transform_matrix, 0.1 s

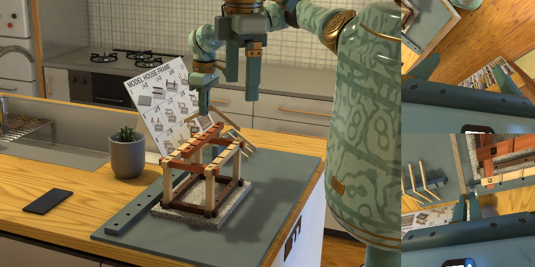R 318 -534 223, 0 -2 -100, 58 81 -1, 7. L 399 116 482, 0 0 -100, 0 100 0, 110. Base. Camera 662 1005 732, -20 -92 -34, -98 21 1
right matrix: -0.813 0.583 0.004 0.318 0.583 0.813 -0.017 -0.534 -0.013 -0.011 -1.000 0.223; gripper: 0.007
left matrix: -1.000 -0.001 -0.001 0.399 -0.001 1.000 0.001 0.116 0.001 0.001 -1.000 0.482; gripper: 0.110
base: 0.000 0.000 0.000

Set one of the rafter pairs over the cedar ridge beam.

right matrix: -0.813 0.582 0.000 0.338 0.582 0.813 -0.011 -0.491 -0.007 -0.009 -1.000 0.245; gripper: 0.000
